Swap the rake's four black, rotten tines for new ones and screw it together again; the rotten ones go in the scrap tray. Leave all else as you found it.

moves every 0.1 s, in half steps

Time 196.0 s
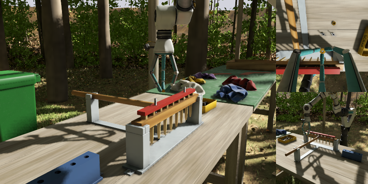C511 R528540497499600500590500544017t500487699i514508699m488507699e554416423

R599412422e548438416
R590434430e530458424
R571454443e510480437
R548474464e493496459
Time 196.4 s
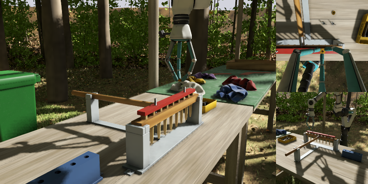C511 R542528486499600500590501544017t500487699i514508699m488507699e561407409

R526486480
hold
hold
hold
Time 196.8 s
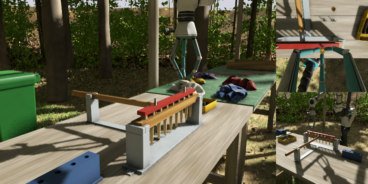C511 R545527484500600500590500544017t500487699i514508699m488507699e560407405

hold
hold
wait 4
R505514498i490495497m508498498
R506530499
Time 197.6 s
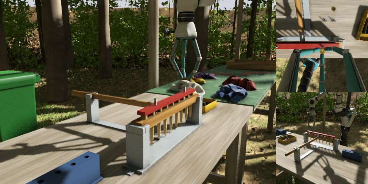C511 R545528484500600500590500544017t500487699i514508699m488508699e560407405

R506538499
R506536499502500499500
R504528498
R503520497
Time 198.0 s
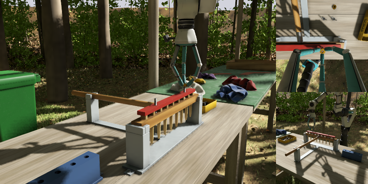C511 R545534484501600500590499544017t500487699i514508699m488508699e559408408

R503512497
R504506498501500502500
hold
hold
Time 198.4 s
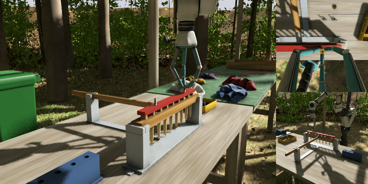C511 R545535484500600501590500544017t500487699i514508699m488508699e560408409

hold
R502506499
R502514499
R504520498
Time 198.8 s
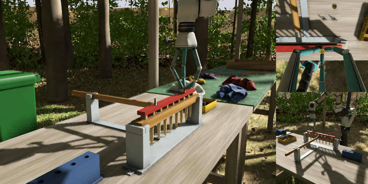C511 R545537484500600500590500544017t500487699i514508699m488508699e560408410

R504520498t500504499i491496497m508496497
R504514498
hold
Ri490495497
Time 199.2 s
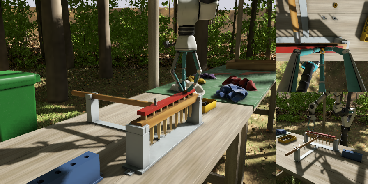C511 R546539484500600500590500544017t500487699i514509699m488507699e559409411

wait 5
R502498499
hold
hold
Rt500502500i495498499m504499499
Rt500501500i500500501m501500500
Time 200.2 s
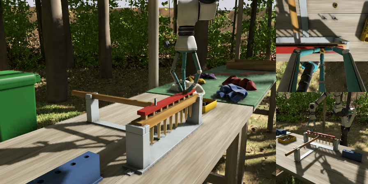C511 R545539484500600500590500544017t500486699i514509699m487508699e559409412

Rt500499500i501500500m499501500
Rt500498500i502501500m499501500
Rt500497500m498501500
Rt500497500i503502500m498501500
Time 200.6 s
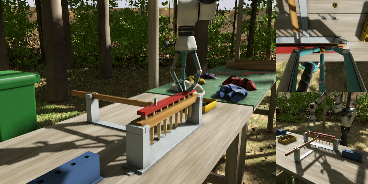C511 R545539484500600501590500544022t500484699i515509699m485509699e559409412

Rt500493500i506503500m496502500
Ri506503500m496502500
Ri505503500
R504488498i501501500
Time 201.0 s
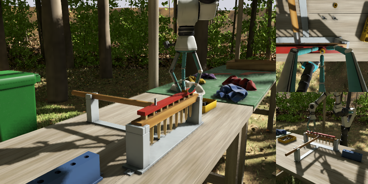C511 R545539484500600500590500544033t500478699i522513699m481511699e559409412

R504464498
R501444502i498499500
R495434509
R485444522i499499500
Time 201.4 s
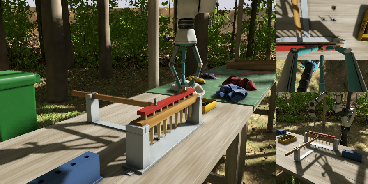C511 R545532485500600501590500544032t500478699i520512699m481511699e560408408

R470472546
R453506568
R440544587
R431574598
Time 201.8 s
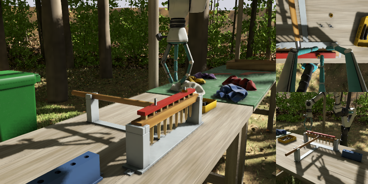C511 R537533495500600500590500544032t500478699i520512699m481511699e556412415

R430594600
R430602600
R432606599
R432606599
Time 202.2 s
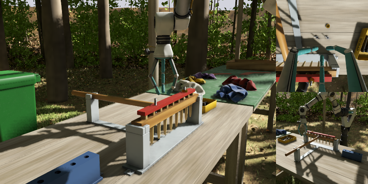C511 R526549511501600500590499544032t500478699i520512699m481511699e549426432

R431608598
R434608594
R442612587
R454608570
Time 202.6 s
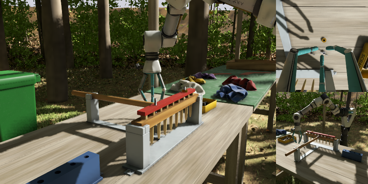C511 R515567526501600500590499544032t500478699i520512699m481511699e544446448

R471594548
R485570526
R494542511
hold
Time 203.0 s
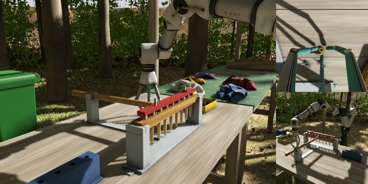C511 R512579531500600500590500544032t500478699i520512699m481511699e544458455

hold
R503500497
hold
hold
hold
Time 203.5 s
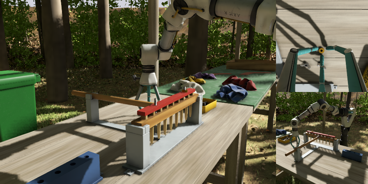C511 R512579531500600501590500544032t500478699i520512699m481511699e544459456

hold
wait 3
R503484497
R502476495
R502484495
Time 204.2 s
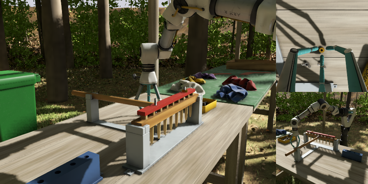C511 R512578531500600500590500544032t500478699i520512699m481511699e544458455

R502500495
R503516497
R501520497498498501500
R501514497
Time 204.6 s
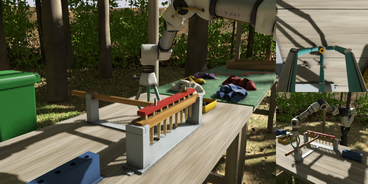C511 R512579531500600500590500544032t500478699i520512699m481511699e544459456

R503508497
R503502497500500500500
hold
hold
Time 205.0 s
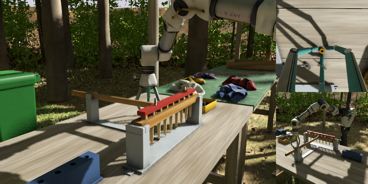C511 R512580531500600500590500544032t500478699i520512699m481511699e544460456

Ri499499500
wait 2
Rt500505500i496498500m504498500
R504498498
Rt500505500i496498500
Rt500505500i496498500m504498500
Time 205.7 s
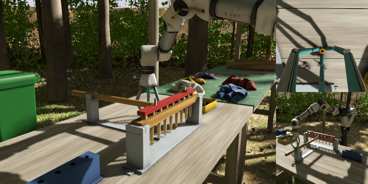C511 R512580531500600500590500544025t500482699i517510699m484509699e544460456

Rt500505500m503498500
Rt500505500i496498500m503498500
Rt500501500i499499500m501499500
R504500498t500504498i494496498m506496498
Rt500507498i491495497m509495497
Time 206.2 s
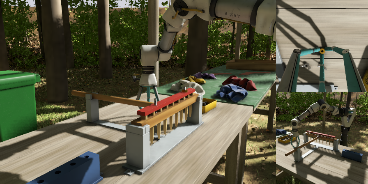C511 R512580531500600500590500544019t500486700i514508699m486508699e544460456

Rt500507498
Rt500507498
hold
hold
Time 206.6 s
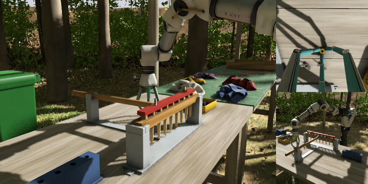C511 R512580531500600500590500544017t500487699i514508699m487507699e544460456

hold
R503486497
R502470495
R503440481
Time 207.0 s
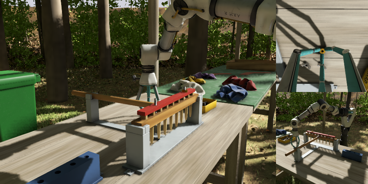C511 R512579531500600500590500544017t500487699i514508699m487507699e544459456

R503412462i491494497m508496497e489448461
R504394429
R505388397
R507388375
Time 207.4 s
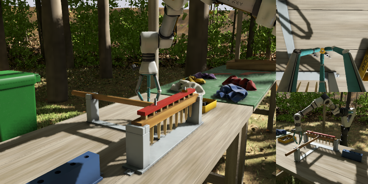C511 R512564520499600500590500544017t500487699i514508699m488508699e543446446

R506390364
R507392362
R507396357
R508404353
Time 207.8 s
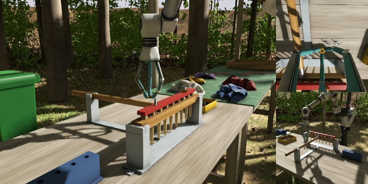C511 R512547499499600501590500544017t500487699i514508699m488508699e544428426

R508414348
R507428342
R508440337
R507448336
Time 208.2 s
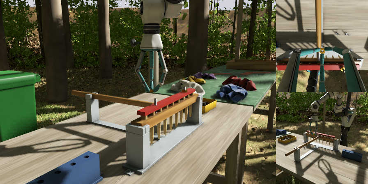C511 R513536474499600501590500544017t500487699i514508699m488508699e548416405

R508452333i490495496
R508454333
R508456339
R507464362e536494388
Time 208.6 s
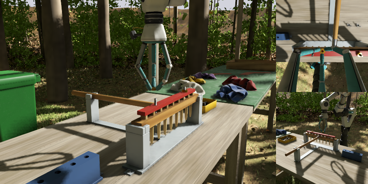C511 R513529449500600501590500544016t500487699i514508699m487508699e556410382

R507472392
R505482432
R503490462
hold
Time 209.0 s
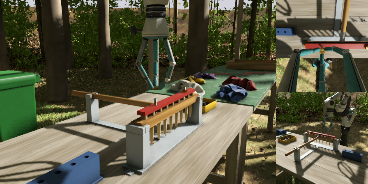C511 R514527438500600500590500544016t500487699i514508699m487507699e560410370

Ri491495497m509497497
hold
hold
hold
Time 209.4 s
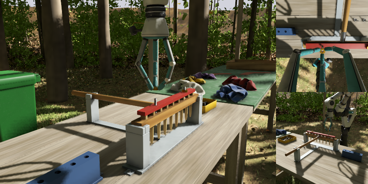C511 R514527437500600500590500544017t500487699i514508699m488508699e560410370

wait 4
R504514498
R504530500
R504538500t500505499i490496497m508496498
R504536500
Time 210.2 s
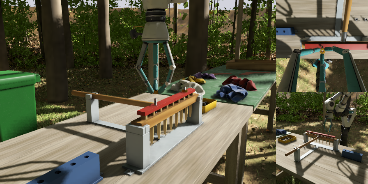C511 R514531437500600500590500544017t500487699i514508699m488508699e559411371

R504528498
R503520497
R504512498
hold
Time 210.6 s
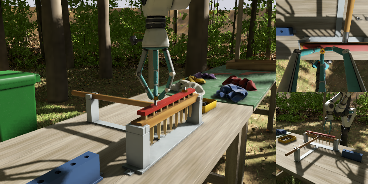C511 R514535437500600500590500544017t500487699i514509699m488508699e557411372

hold
hold
hold
R501506497
R504514498
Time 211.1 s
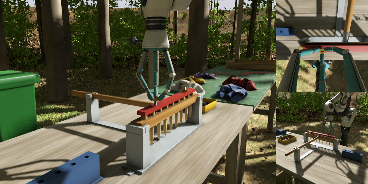C511 R514535437500600500590500544017t500487699i514509699m488508699e557411373

R504520498
R504520498
R502514499
hold
